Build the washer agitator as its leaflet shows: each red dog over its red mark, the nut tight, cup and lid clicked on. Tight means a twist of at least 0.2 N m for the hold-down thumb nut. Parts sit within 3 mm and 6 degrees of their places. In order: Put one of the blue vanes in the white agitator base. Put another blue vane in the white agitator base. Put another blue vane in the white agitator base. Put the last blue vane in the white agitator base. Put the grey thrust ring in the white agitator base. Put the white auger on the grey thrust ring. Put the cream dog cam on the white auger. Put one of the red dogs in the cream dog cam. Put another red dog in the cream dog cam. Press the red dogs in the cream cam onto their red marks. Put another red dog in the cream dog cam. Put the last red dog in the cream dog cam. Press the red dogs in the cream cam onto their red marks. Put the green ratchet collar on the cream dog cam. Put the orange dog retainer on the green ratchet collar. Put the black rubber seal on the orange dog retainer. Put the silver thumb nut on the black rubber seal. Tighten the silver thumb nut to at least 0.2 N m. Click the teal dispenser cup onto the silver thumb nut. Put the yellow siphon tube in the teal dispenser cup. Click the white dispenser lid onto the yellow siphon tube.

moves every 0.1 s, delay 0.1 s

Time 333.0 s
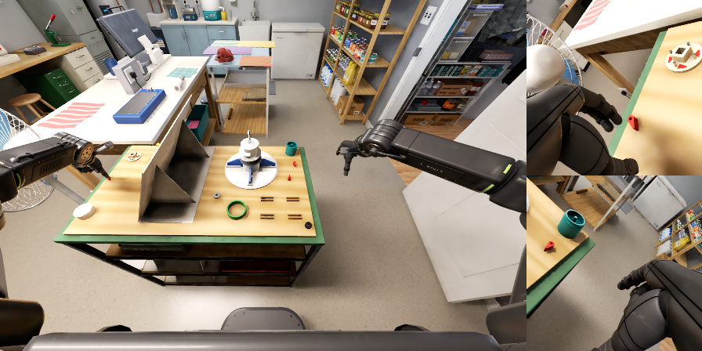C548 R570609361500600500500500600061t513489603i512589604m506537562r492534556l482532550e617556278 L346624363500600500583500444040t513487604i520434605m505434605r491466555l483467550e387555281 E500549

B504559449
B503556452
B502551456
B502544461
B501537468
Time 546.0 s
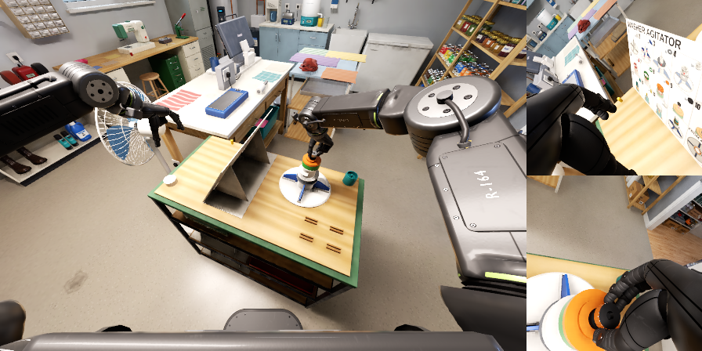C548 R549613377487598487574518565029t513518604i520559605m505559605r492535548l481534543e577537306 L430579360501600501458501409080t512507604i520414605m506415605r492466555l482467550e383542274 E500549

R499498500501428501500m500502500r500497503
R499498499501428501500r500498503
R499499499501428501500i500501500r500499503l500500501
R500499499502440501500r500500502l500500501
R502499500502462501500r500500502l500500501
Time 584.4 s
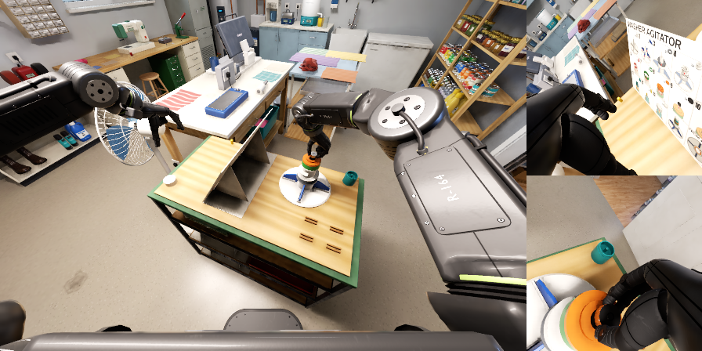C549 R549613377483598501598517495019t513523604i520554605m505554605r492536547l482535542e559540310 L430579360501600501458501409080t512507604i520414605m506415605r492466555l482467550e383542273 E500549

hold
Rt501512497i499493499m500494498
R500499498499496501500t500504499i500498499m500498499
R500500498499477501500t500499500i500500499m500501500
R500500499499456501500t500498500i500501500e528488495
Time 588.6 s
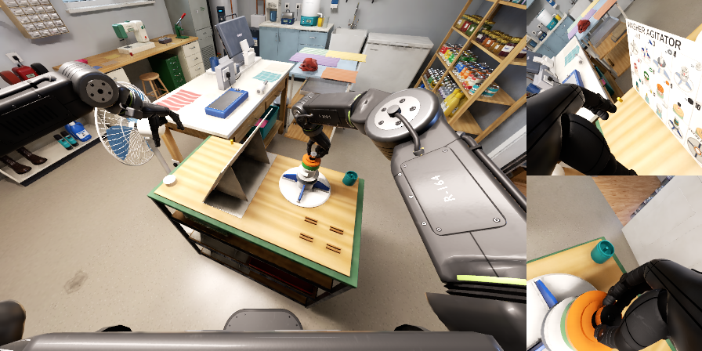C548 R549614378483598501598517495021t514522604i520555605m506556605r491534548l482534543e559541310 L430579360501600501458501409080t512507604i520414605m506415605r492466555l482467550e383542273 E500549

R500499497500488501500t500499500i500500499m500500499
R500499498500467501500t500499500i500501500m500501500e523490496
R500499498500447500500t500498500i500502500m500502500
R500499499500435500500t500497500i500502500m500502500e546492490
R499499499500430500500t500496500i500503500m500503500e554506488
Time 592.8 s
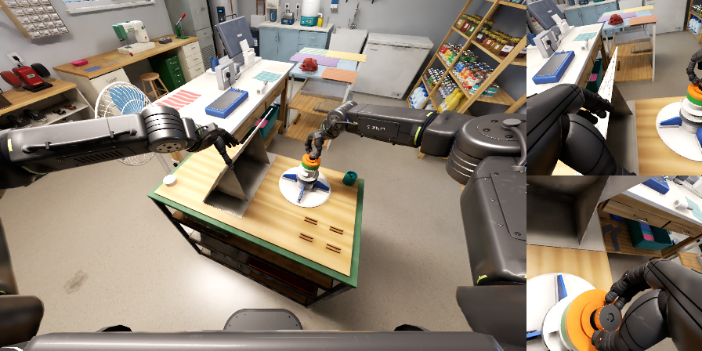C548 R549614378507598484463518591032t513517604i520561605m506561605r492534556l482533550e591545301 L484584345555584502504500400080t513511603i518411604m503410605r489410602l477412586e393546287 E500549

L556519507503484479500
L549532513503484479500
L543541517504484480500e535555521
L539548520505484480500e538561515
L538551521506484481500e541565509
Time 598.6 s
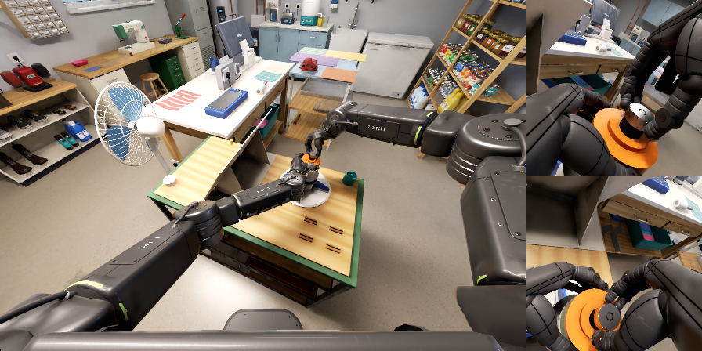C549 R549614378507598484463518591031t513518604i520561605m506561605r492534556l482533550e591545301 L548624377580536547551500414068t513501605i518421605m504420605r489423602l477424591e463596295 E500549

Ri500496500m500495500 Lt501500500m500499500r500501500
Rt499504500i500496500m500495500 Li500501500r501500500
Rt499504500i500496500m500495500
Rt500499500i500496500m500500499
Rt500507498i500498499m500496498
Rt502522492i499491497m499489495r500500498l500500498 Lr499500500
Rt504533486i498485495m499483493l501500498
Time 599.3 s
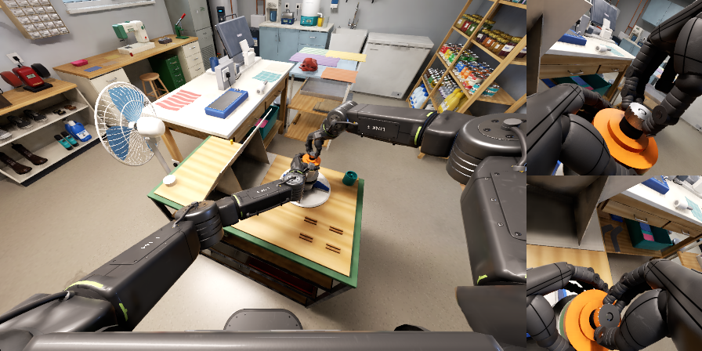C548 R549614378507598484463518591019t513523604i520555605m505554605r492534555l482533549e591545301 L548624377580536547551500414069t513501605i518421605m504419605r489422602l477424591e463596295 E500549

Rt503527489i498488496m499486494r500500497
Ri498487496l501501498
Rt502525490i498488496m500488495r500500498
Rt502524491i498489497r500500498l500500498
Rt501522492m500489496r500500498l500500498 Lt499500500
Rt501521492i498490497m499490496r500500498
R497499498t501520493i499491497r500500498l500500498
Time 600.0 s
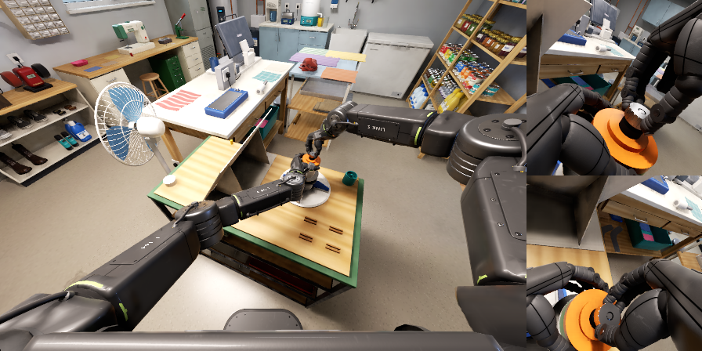C548 R549614378507598484463517591019t513524604i520555605m505554605r492534550l482533545e591545301 L548624377580536547551500414069t512502605i518421605m504419605r489422602l477424591e463596295 E500549

Rt501518494m500491497r500501498l500501498
Ri499492497r500501498
Ri498492498
Rt501520493r500501499l500501499
Rt502524491i498489497m500489495
Rt502526490i499487496m500487495
R498499498500507500500i499488496r500501499
R498499498500519500500
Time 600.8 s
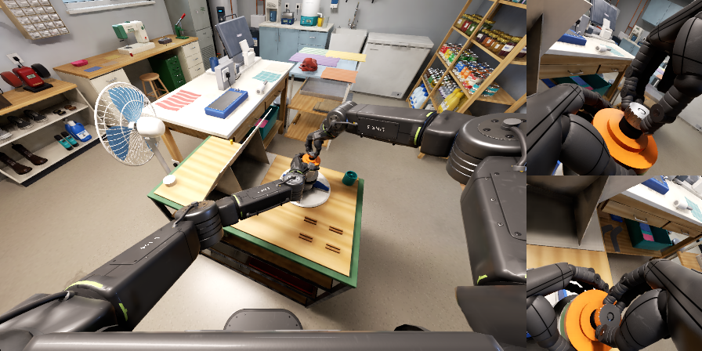C548 R548614378506598484465517592018t512523604i520554605m505554605r492535547l482535543e590545301 L547624377580536547551500414069t512502605i518421605m504419605r489422602l477424591e463596295 E500549

R499499498500531500500t502525490
R499499498500538500500
R499499498500541500500t505523492i498490497m499488495
R500499498500542500500t506522492i498491497
R499499498500542499500
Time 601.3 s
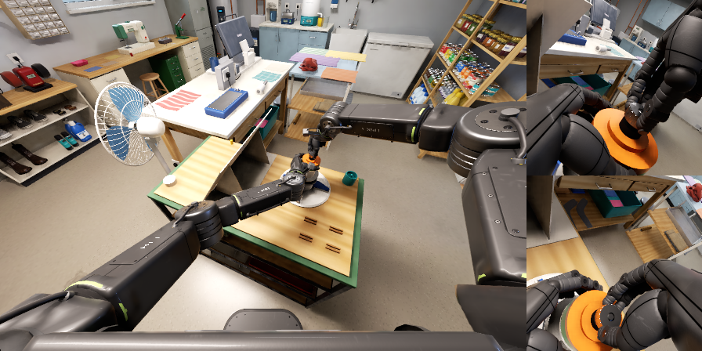C549 R548614377497598483517518597018t511524604i520554605m505555605r492536547l482535542e587541302 L548624377580536547551500414069t512502605i518421605m504419605r489422602l477424591e463596295 E500549

R499499497500543499500t505521492m500489495
R499499497500536499500
R499499497500523500500
Rt504523491i498488496m500487495e490498504
R498499498t504524491i498487496
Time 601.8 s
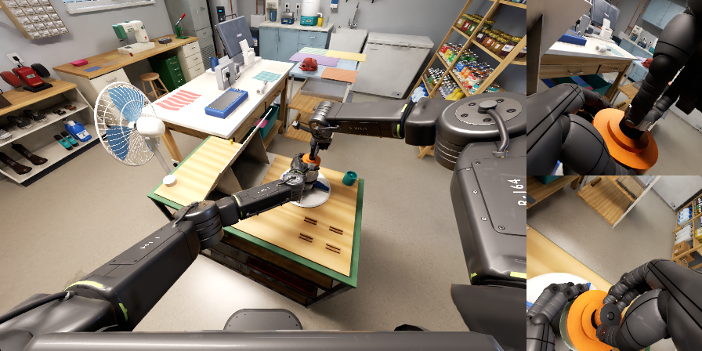C549 R548614377491598485551518584018t512524604i520555605m505555605r492536547l482535542e581539304 L548624377580536547551500414069t512502605i518421605m504419605r489422602l477424591e463596295 E500549

Rt504525490m500486494
hold
hold
R498499498500514500500t505524491m499487495
R499499498500527500500
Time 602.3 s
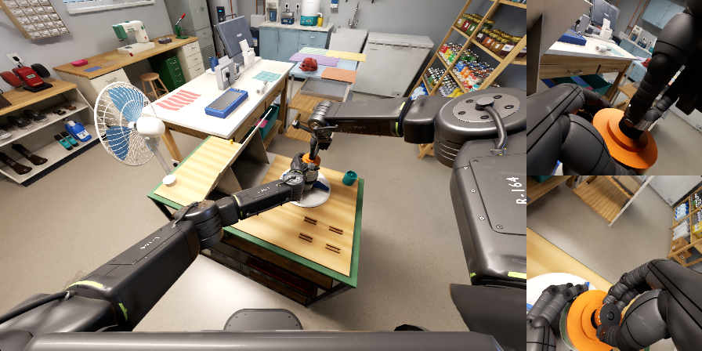C549 R548614377490598486557518580018t512524604i520555605m505555605r492536547l482535542e580538305 L547624377580536547551500414069t512502605i518421605m504419605r489422602l477424591e463596295 E500549

R499499497500537500500
R498499497500538500500
R498499497500528499500t504523491i498488496m500488495
R498499497499517499500
Rt503522492
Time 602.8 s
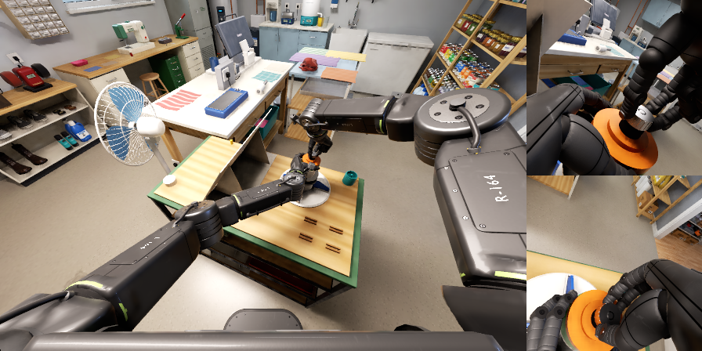C549 R548614377486598491583517553018t513524604i520555605m504555605r492536547l482535542e573540307 L548624377580536547551500414069t512502605i518421605m504419605r489422602l477424591e463596295 E500549

R498499498500503500500
hold
hold
hold
R498499498500509500500
R498499498500517500500
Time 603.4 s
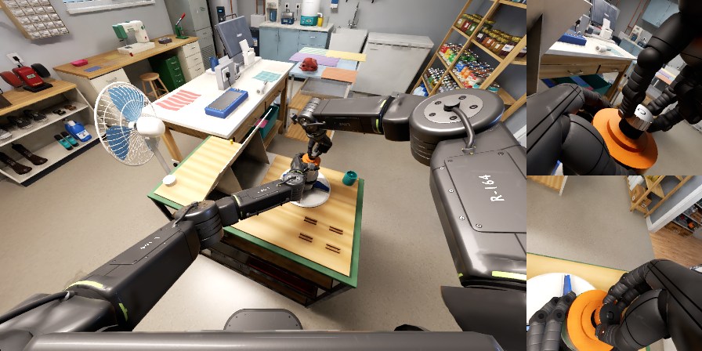C549 R548614377485599491585517551018t513524604i520555605m505555605r492536547l482535542e572540308 L548624377580536547551500414069t512502605i518421605m504419605r489422602l477424591e463596295 E500549

R498499497499524500500
R498499497500525500500e478503505
R498499497500519500500
hold
R498499498500505500500
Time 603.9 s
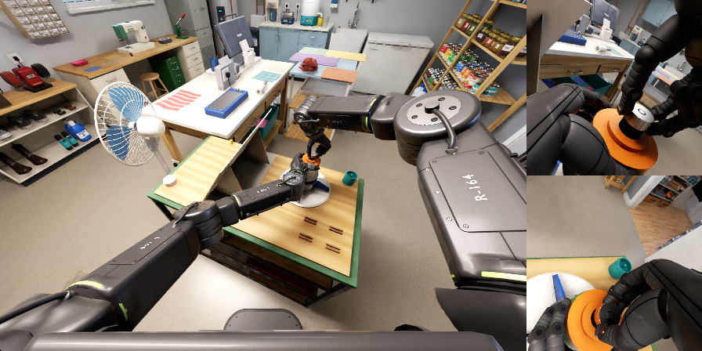C549 R548614377484599495595517525018t513524604i520556605m505555605r492536547l482535542e567541309 L548624377580536547551500414069t512502605i518421605m504419605r489422602l477424591e463596295 E500549

hold
hold
hold
R498499497500515501500e485505504
R498499497500527501500e470503505
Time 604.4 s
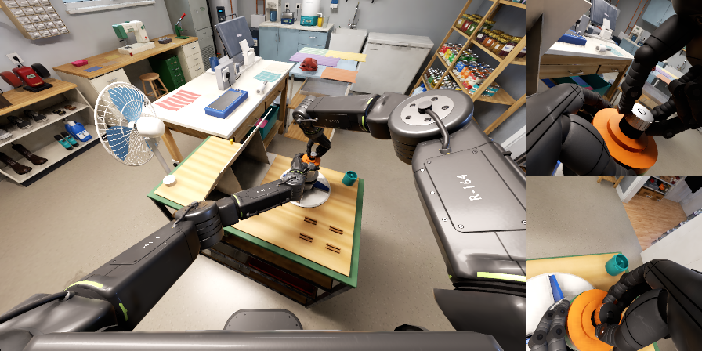C549 R548614377483599496596517522018t513524604i520556605m505555605r492536547l482535542e565541309 L548624377580536547551500414069t512502605i518421605m504419605r489422602l477424591e463596295 E500549

R498499497500526500500
Rt501522492i497487496m500490497
hold
hold
Rt501521492m500489495
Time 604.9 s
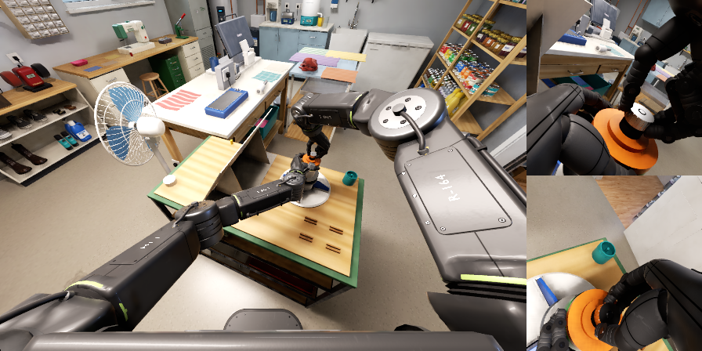C549 R548614377483599500598517497018t513524604i519556605m505555606r492536547l482535542e559541310 L548624377580536547551500414069t512502605i518421605m504419605r489422602l477424591e463596295 E500549

hold
Rt500511497i499493498m500494498
Rt500501500i500499500m500500501
R499499498500488501500t500499500i500501500m500501500
R500500499500467501500t500499500i500501500m500502500
R500500499500448501500t500498500i500502500m500502500e533485493
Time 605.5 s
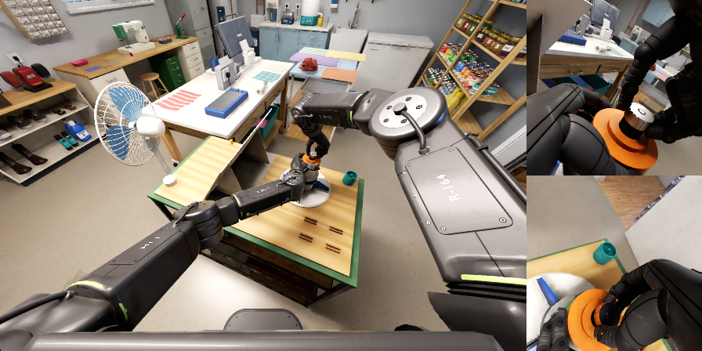C549 R548614377483598498598518509022t514522604i520558605m504556606r492536547l482535542e561539310 L548624377580536547551500414069t512502605i518421605m504419605r489422602l477424591e463596295 E500549

R500500500500436500500t500497500i500502500m500503500e546494490
R499499500500432501500t499494500i500505500m500505500r500499503l500499503e553505488 Lt501500500
R498498500501430501500t499496500e554512486
R498497500501429501500i500501500m501502500r500498504l500498505
R498498500501429501500r500499504l500500503
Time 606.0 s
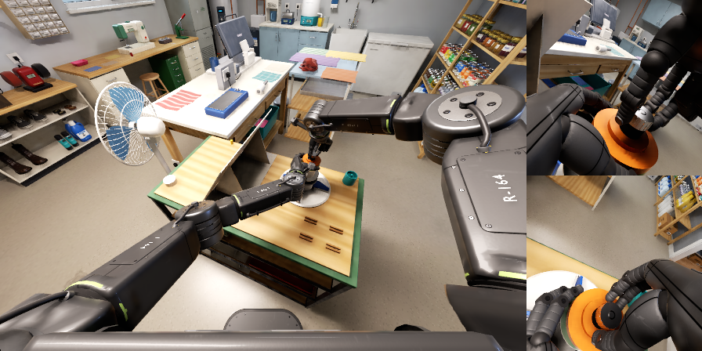C548 R548614377491598483551519584033t513517604i520563605m505562606r492535550l482534546e580539305 L548624377580536547551500414070t513502605i518421605m504419605r489422602l477424591e463596295 E500549

R498498500501429501500l500500502 Lt500499500
R498498499501429501500r500500503l500500501
R499498499502441501500r500500503l501499502
R500499500502462501500l501499502
hold
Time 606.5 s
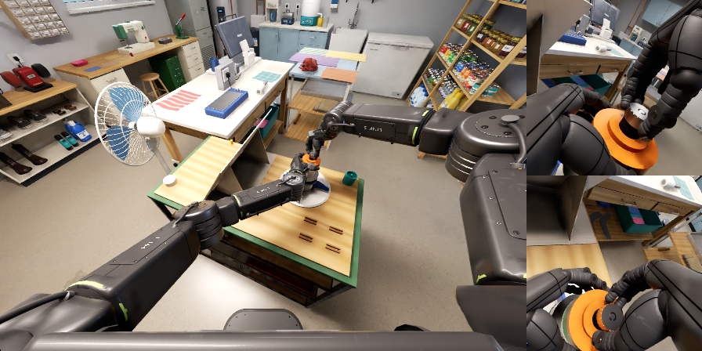C548 R548614377506598482468519593032t513517604i520562605m505562606r492534555l482533549e590545301 L548624377580536547551500414069t513502605i518421605m504419605r489422602l477424591e463596295 E500549

R499499499
hold
hold
hold
Rt500503500i500497500m500496499
Rt500505500i500495500m500494499
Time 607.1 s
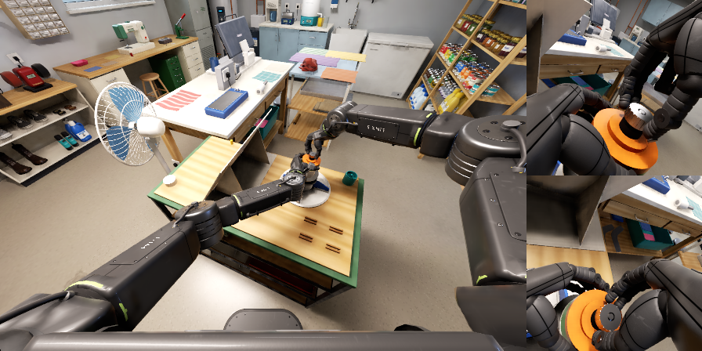C548 R548614378506598483463518591029t513518604i520560605m505560605r492534556l482533550e591546301 L548624377580536547551500414069t513502605i518421605m504419605r489422602l477424591e463596295 E500549

Ri500495500m500494500
Rt500504500i500495500m500495500
Rt500504500i500495500m500501500
Rt500506499i500496499m500496499
Rt502521493i499490496m499489495r500500498l500500499
Rt503526490i498487495m499486494l500500498
Rt502524491i498488496r500500497l501500498
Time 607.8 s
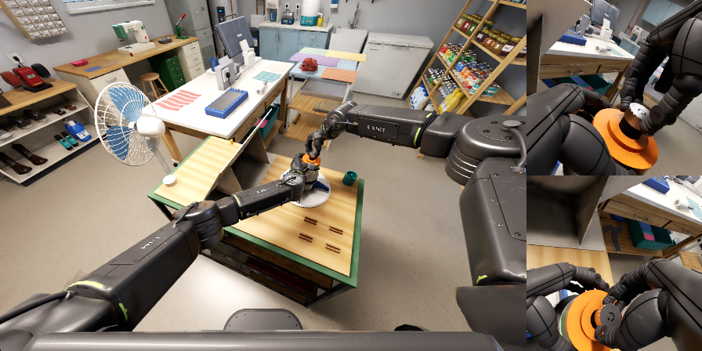C549 R548614377506598483463518591019t513524604i520555605m505555605r492534555l482533549e591546301 L548624377580536547551500414069t513502605i518421605m504419605r489422602l477424591e463596295 E500549

Rl501500498
Ri498488496r500500498l501500498
Rm500488496r500500498l500500498
Rt502522492i499489497m500489496r500500498l500500498
Rt502521492r500500498l500500498
Rt502520493i499490497m501490496r499500498
R499499499500506500500t502518494m501490497r499500498l500501499
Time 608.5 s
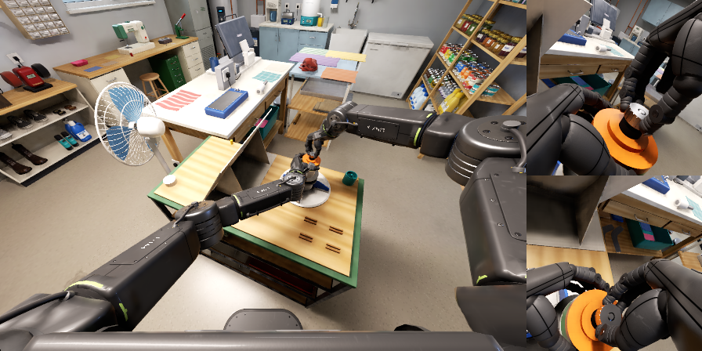C548 R548614377506598483463518591018t513524604i521555605m505555605r492534550l483533545e591546301 L548624377580536547551500414069t513502605i518421605m504419605r489422602l477424591e463596295 E500549

R499499499500518500500t502517494i498491497m500491497r500501498l500501499
R499499498500528500500
R500499498500534499500t501517495i498492498r500501499l500501499
R500499498500536499500
R500499498500537499500t502519494i498490497m500490496r499501499
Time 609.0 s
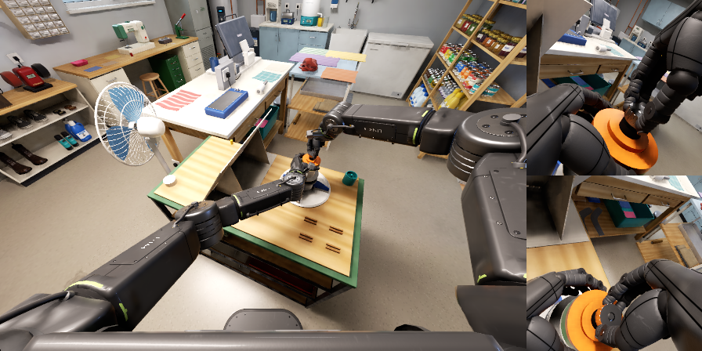C549 R548614377500598482497518598019t512524604i520555605m505555605r492535548l482534543e589543302 L548624377580536547551500414069t513502605i518421605m504419605r489422602l477424591e463596295 E500549

R500499498500531500500t503521492i498489496m500489495l500501500
R500499498501520500500t502517494i499491497m500491496r500501499
Rt502519493i499490497m500490496
R499498498t502518494m500491497
Rt502519493m500490496
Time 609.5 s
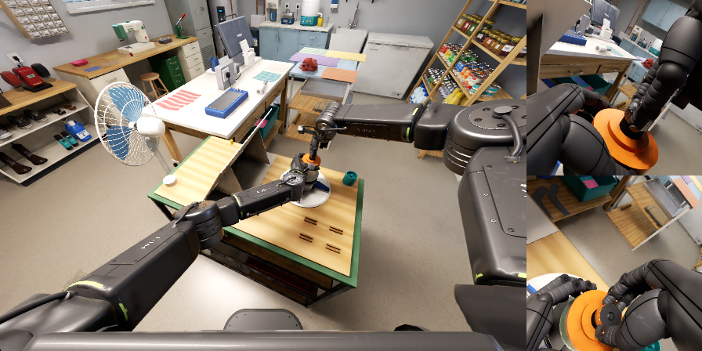C549 R549614377495598483524517596019t513524604i521555605m505555605r492536547l482535543e586541303 L548624377580536547551500414069t513502605i518421605m504419605r489422602l477424591e463596295 E500549

hold
R499499499499502500500
R499499498499509500500e491498504
R499499498500517500500
R499499498500523500500
R499499498500525500500
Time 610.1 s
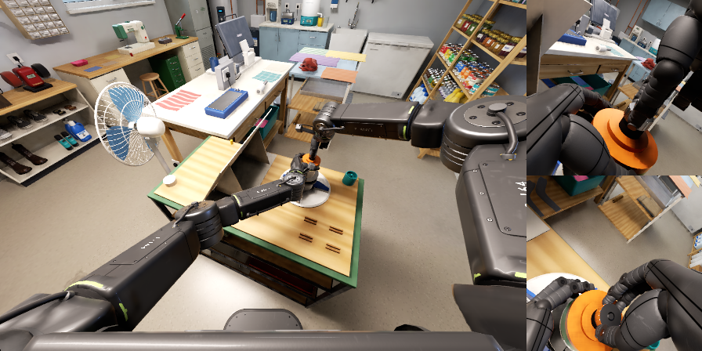C549 R548614378492598484541518590019t513524604i521555605m505555605r492536547l482535543e584540304 L548624377580536547551500414069t513502605i518421605m504419605r489422602l477424591e463596295 E500549

R499498498500519500500t502520493i498489496
Rt503523492i497488496m500488496
Rt503521493m500489496
Rt503520493i498490497m500490496
R499499498
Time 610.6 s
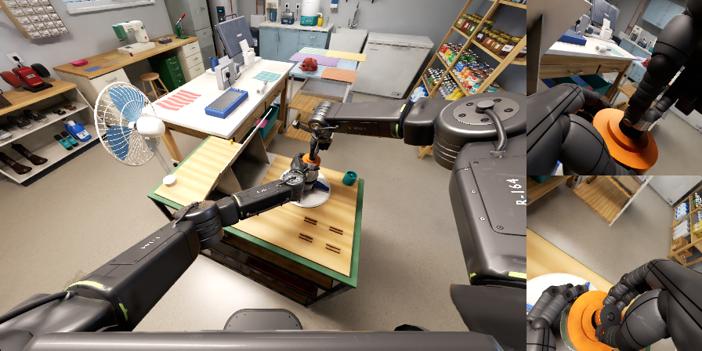C549 R548614377490598485552518584019t513523604i520555605m505555605r492536547l482535543e581539305 L548624377580536547551500414069t513502605i518421605m504419605r489422602l477424591e463596295 E500549

hold
R499499498500505500500t502519494
R499499498500513500500
R499499498499521500500
R499499498499526500500i498490497m500491497
R499499498500523499500t503520493m499490497
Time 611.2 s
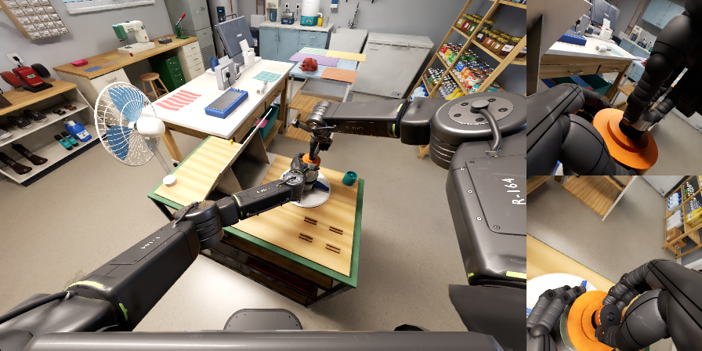C549 R548614378488598487564518575019t512523604i520554605m506555605r492536547l482535543e578540306 L548624377580536547551500414069t513502605i518421605m504419605r489422602l477424591e463596295 E500549

Rt504522492i498489497m499489496
Rt504520493i498490497m500490496
Rt503518494
R499499498500501500500t503519494
Rt503522492i499488496m499489496
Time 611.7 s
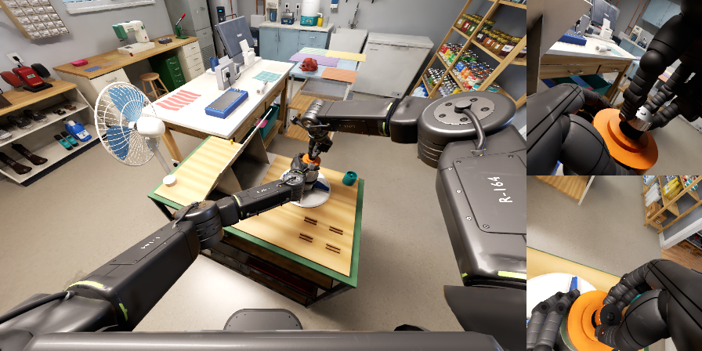C549 R549614378487598489575517563019t513523604i519555605m506555605r492536547l482535543e576540307 L548624377580536547551500414069t513502605i518421605m504419605r489422602l477424591e463596295 E500549

Rt503524491i498487496m499488495
R499499498500502500500t503525490
R499499498500509500500
R499499498500517500500
R499499498500523500500
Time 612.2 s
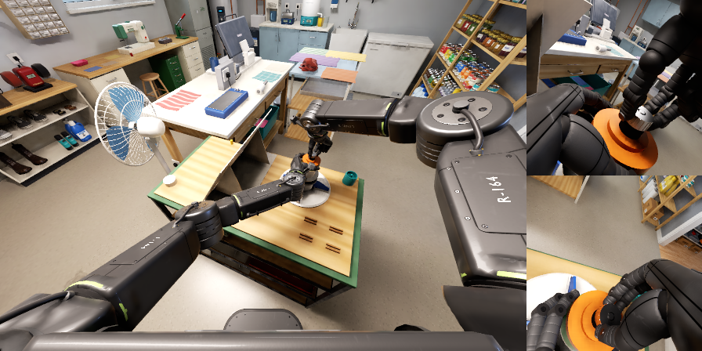C549 R549614378486598490580517557019t513524604i519555605m505555605r492536547l482535543e575541307 L548624377580536547551500414069t513502605i518421605m504419605r489422602l477424591e463596295 E500549

R499499497500525500500t502517494i499490497m500491497
R499499497500519500500t502516495i499491497m500492497
hold
Rt503517495
Rt503520493i498490497m500490496
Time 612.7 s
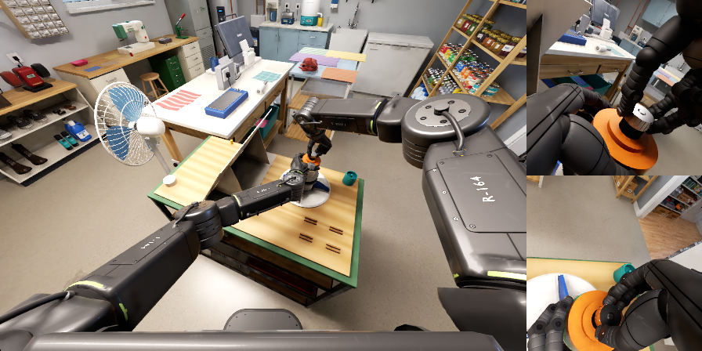C549 R549614377484598494591517537019t513523604i520555605m505555605r492536547l482535543e571542308 L548624377580536547551500414069t513502605i518421605m504419605r489422602l477424591e463596295 E500549

Rt504524491i498488496m499488495
Rt504526490i498486496m499487495
R499499498500508501500t504527489i498486495e489500503
R499499498500522501500e478502505
R499499498500527500500t503526490
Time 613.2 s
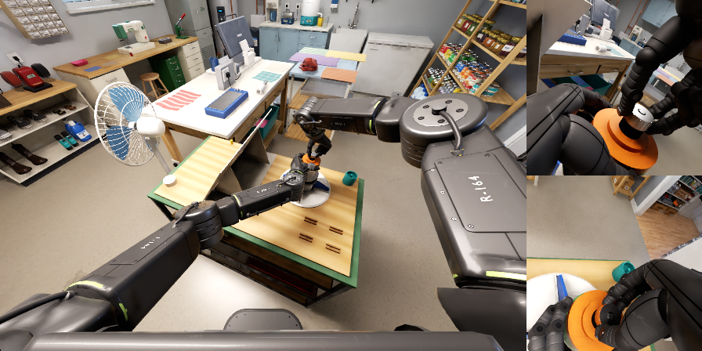C549 R549614378483598496595518525018t513523604i520554605m505555605r492536547l482535543e569541309 L548624377580536547551500414069t513502605i518421605m504419605r489422602l477424591e463596295 E500549

R498498498500521500500
Rt504524491i498488496m500488495
R499499497t506522492i498489497m500489496
Rt506521493i498490497
Rt505520493m500490496
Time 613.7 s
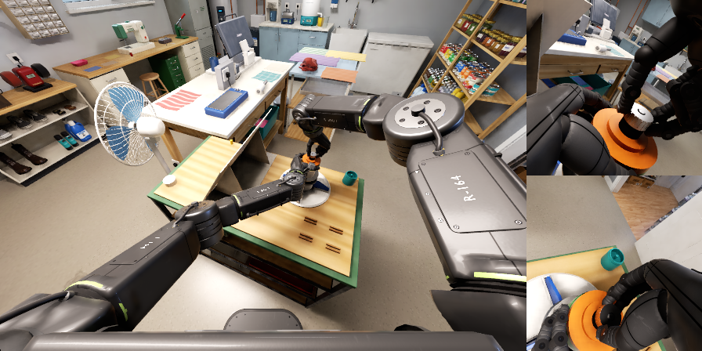C549 R548614377482598498598518512019t512523604i521554605m505555605r492536547l482535543e565542310 L548624377580536547551500414069t513502605i518421605m504419605r489422602l477424591e463596295 E500549

Rt504515495i498492497m500492497
Rt501505499i499497499m500497499
R499499498500496500500t500499500i500501500m499500500
R499499498500479500500t500499500i500501500m500501500
R500499498500460500500t500499500i500502500m500502500e520487495
R500499499500445500500t500498500i500502500m500502500
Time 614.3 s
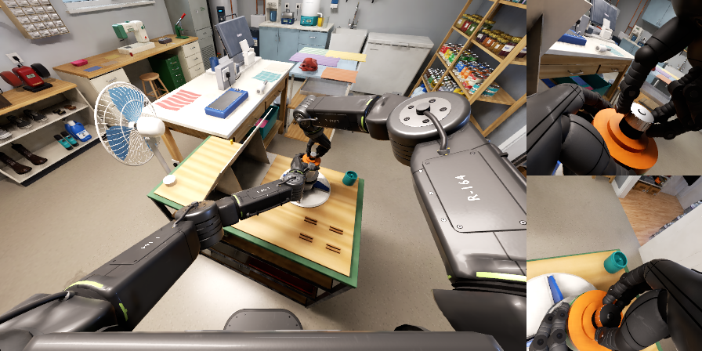C549 R549614377484598493591518537024t512521604i521557605m505557606r492536547l482535543e568540309 L548624377581536547551500414069t513502605i518421605m504419605r489422602l477424591e463596295 E500549

R499498499500439500500t500494500i500505500m500505500r500499501l500499501e537494489
R498498499500436500500r500498503l500500502
R498498500500435500500t500497500i499503500r500499505l500499503
R498499500500434500500r500499504l501498503
R498499499501434500500t501501500l501498504
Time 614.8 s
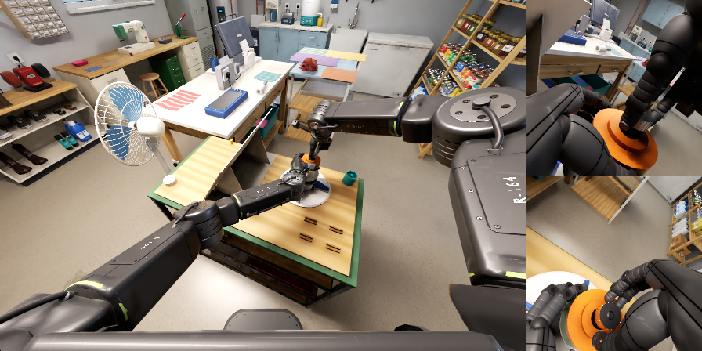C548 R548614377496598482528519594033t512516604i520561605m505562606r492534552l482533546e582539304 L548624377580536547551500414069t513502605i518421605m504419605r489422602l477424591e463596295 E500549

R498498499501434501500r500500502
R498498499501438501500r500500502l500500503
R499498500502455501500
Rr500500502
hold
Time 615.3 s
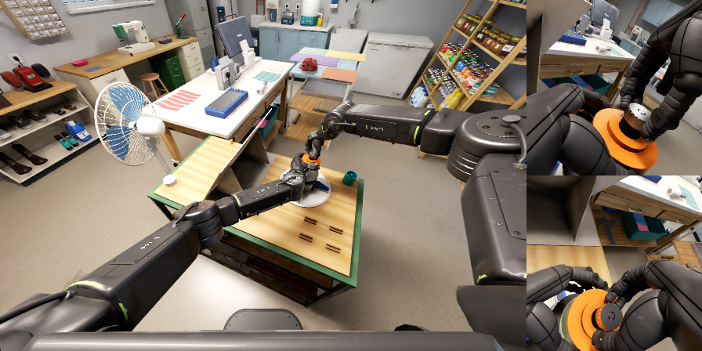C548 R548614378507598484465518592032t513517604i520561605m505562606r492534555l482533550e590545301 L548624377580536547551500414069t513502605i518421605m504419605r489422602l477424591e463596295 E500549

hold
R499499498500499500500
R499499498
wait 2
Rt500505500i500495500m500494500
hold
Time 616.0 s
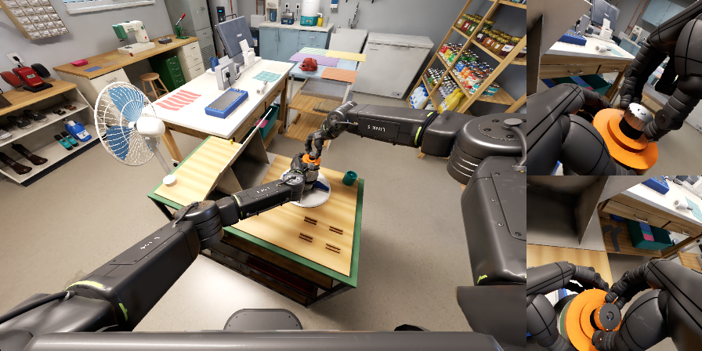C548 R549614378507598484463517591030t513518604i520560605m505561606r492534555l482533550e591545301 L548624377580536547551500414069t513502605i518421605m504419605r489422602l477424591e463596295 E500549

Ri500495500m500494500
Rt500504500i500495500m500495500
Rt500501500i500499500m500499499
Rt501514496i499493498m499492497r500500499l500500499
Rt503528489i498486495m499486493r500500497l500500498
Rt504535483i498482493m499482491l501500498
Rt503530486i498484494m500485493r500500498l501500498
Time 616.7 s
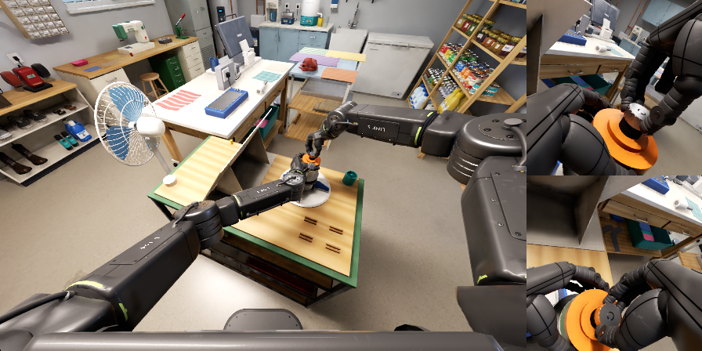C548 R549614378507598484463517591018t513524604i520555605m504554605r492534553l482533548e591545301 L548624377580536547551500414069t513502605i518421605m504419605r489422602l477424591e463596295 E500549

Rt502524491i498487496m500488496r500500498l501501498
Rt501522492i497488496r500500498
Rt501521492m500489496r500500498l500500498
Rt501519493i498490497m500490496r500500498l500500498
Rt501517494m500491496r500500498
R499499498500502500500t500516495i499491498m500492497r500501498l500500498
R499499498500510500500
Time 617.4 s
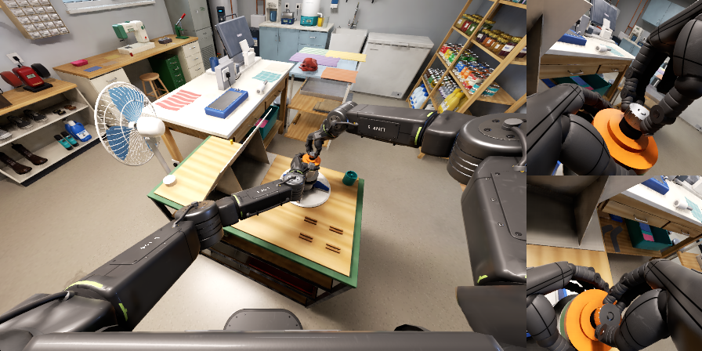C549 R549614378507598484463517591019t513523604i520555605m505554605r492534549l482534545e591545301 L548624377580536547551500414069t513502605i518421605m504419605r489422602l477424591e463596295 E500549

R499499498500521500500l500501499
R500499498500529500500r499501499l500501499
R500499498500531500500
R500499498500523500500t504518494i498491497m500490496l500501499
Rt506519494i498491497m500489496r500501499
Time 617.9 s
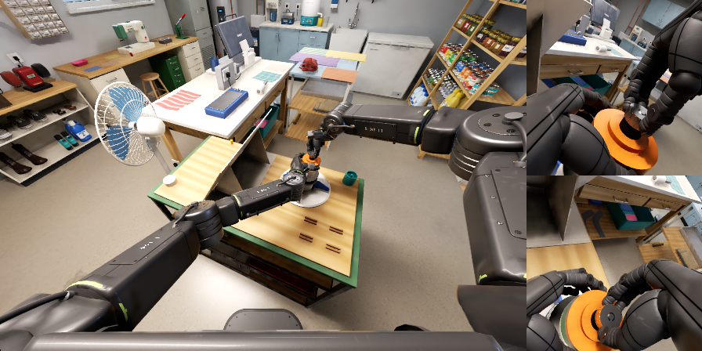C549 R549614377501599483495517598019t509523604i520554605m505555605r491535547l482535543e589542301 L548624377580536547551500414069t513502605i518421605m504419605r489422602l477424591e463596295 E500549

Rt507522492i498490496m499488495
Rt508524491i498488496m499487495
Rt507525491
Rt507526490i497487495m499486494
R500499498500508499500
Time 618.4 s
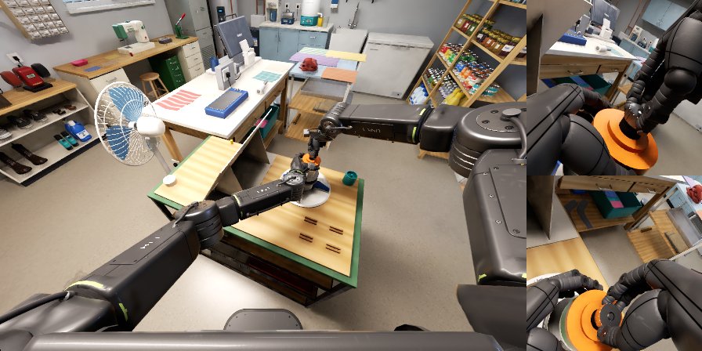C549 R549614377500599483500517599018t511524604i520554605m505555605r491536547l482535542e589541302 L548624377580536547551500414069t513502605i518421605m504419605r489422602l477424591e463596295 E500549

R500499498499521499500t507524491i497488496m500487495e487493505
R500499498500525500500t507523491
R500499498500520500500
Rt507522492i498488496m499488495
R500499498t508522492i498489496
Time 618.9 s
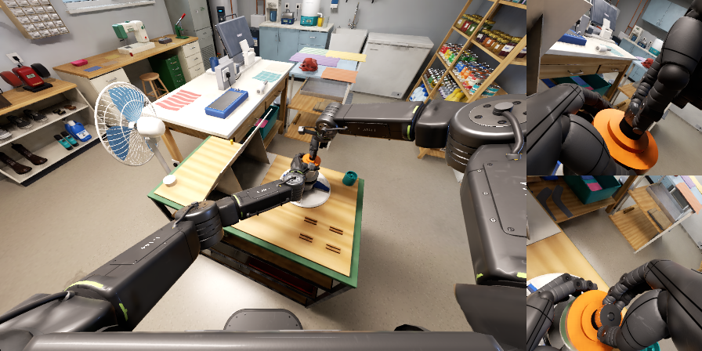C549 R549614377496599483523517596018t510524604i521554605m506555605r491536547l482535542e585539303 L548624377580536547551500414069t513502605i518421605m504419605r489422602l477424591e463596295 E500549

Rt509521492
Rt509521493
R500499498500502500500
R500499498500510500500
R500499498500518500500
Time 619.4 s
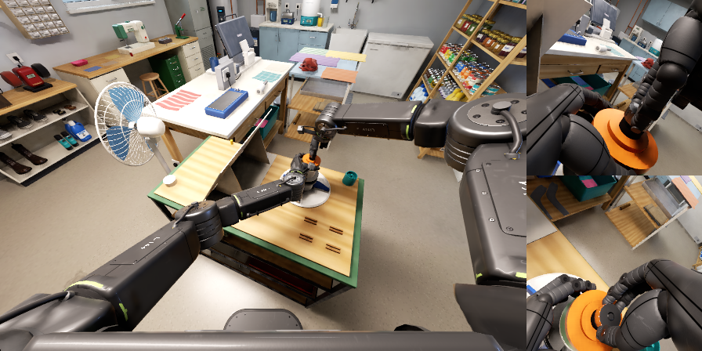C549 R549614377495598483526517595018t511524604i521554605m505555605r491536547l482535542e585539303 L548624377580536547551500414069t513502605i518421605m504419605r489422602l477424591e463596295 E500549

R500498498500517499500
hold
hold
hold
Rt509522492m499489496
